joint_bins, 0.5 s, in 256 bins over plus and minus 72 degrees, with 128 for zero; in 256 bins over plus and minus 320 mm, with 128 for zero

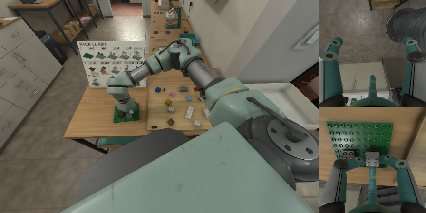R joints 87 15 -107 103 -129 88 24, 458 -23 887, 9 -2 -100, -75 -66 -6, 24, tips 0 -25 146, 20 11 146, -10 5 142. L joints 16 110 1 121 -103 117 -100, 291 449 1166, 0 0 -100, 0 -100 0, 142, tips 0 82 147, 71 -41 147, -71 -41 147. Torso joints 414. Base. Head -27 56. Camera 88 -29 1437, 50 -25 -83, -45 -89 0

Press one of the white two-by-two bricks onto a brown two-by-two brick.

127 128 128 127 128 127 128 14 128 129 127 124 130 127 132 126 126 127 128 129 128 128 128 128 255 128 128 128 128 128 128 128 128 128 128 128 128 128 128 128
